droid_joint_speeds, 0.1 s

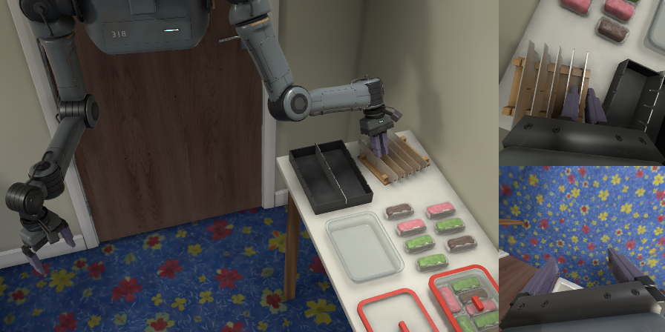R joints 2 -5 11 98 20 -97 102, 441 -296 150, 7 11 -99, 73 -68 -2, 94. L joints 29 15 116 81 45 -81 39, 103 679 90, 40 16 -90, 39 -92 0, 16. Torso joints 628. Base. Camera 1463 115 1429, -71 7 -70, 11 99 -1

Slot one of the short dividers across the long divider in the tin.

[0.01, 0.00, 0.00, -0.01, 0.00, 0.00, 0.00, 0.00, 0.20, 0.06, 0.23, -0.10, -0.22, 0.30, -0.08, 0.82, 0.000, 0.000, 0.000, 0.00]
